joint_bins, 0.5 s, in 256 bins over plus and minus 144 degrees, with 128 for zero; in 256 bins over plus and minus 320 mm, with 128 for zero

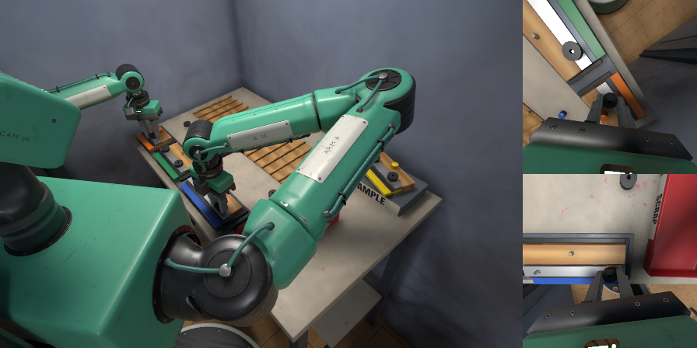R joints 107 33 -104 135 -83 77 129, 366 -90 58, 0 0 -100, -49 -87 0, 25. L joints 90 42 -88 90 89 -92 -127, 649 248 58, 1 0 -100, -10 99 0, 25. Torso joints 548. Base. Camera -114 -359 652, 70 21 -68, 21 -97 -9

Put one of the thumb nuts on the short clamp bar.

128 128 128 128 128 128 129 90 128 128 128 128 128 128 127 91 128 128 128 128
